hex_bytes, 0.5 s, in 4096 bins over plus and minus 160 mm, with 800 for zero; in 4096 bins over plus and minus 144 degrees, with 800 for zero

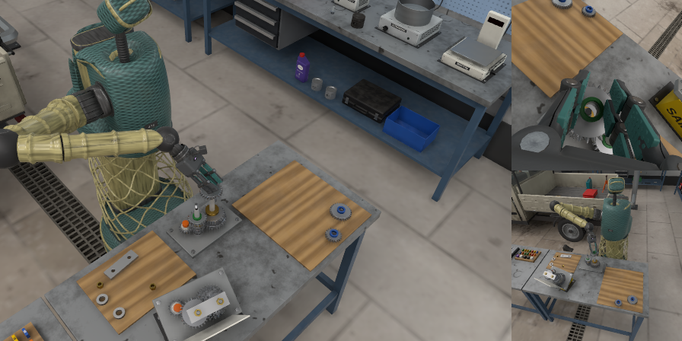R -94 1224 1098, 67 71 -21, -30 0 -95, 30. Base. Camera 1455, 3 72 69, 100 -5 0

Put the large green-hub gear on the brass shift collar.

6B07F996F80C7FF7F3D18800800800
